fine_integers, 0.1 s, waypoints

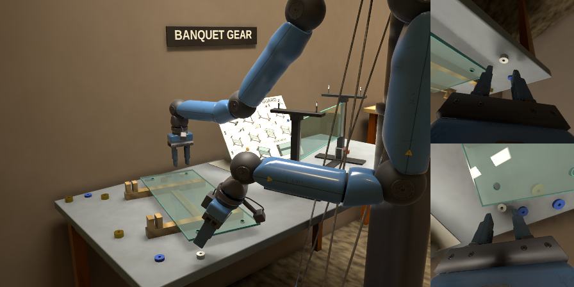R 376 -669 59, 0 0 -100, 99 15 0, 40. L 440 -27 61, 40 -30 -87, 61 79 0, 40. Base. Camera 641 833 532, -26 -93 -25, -96 27 -2
37638,-66932,5908,20420,23852,-25,4015,44014,-2749,6090,8458,24982,-2277,4016,0,0,0

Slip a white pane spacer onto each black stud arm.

37650,-66942,5273,20410,23857,-23,4015,44154,-2819,5562,8453,24986,-2273,4016,-15,4,-1
